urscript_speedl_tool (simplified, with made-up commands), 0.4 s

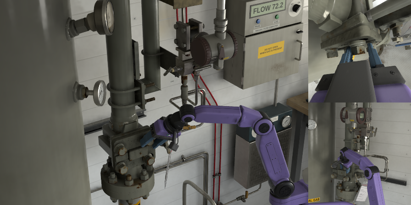R -47 976 1584, -62 72 31, 76 45 46, 43. Camera 2285, -1 46 89, 100 3 0

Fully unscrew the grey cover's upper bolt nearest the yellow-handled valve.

speedl(in_tool([-0.001, 0.000, 0.000, 0.00, -0.01, 0.00]), a=5)
rq_move(173)
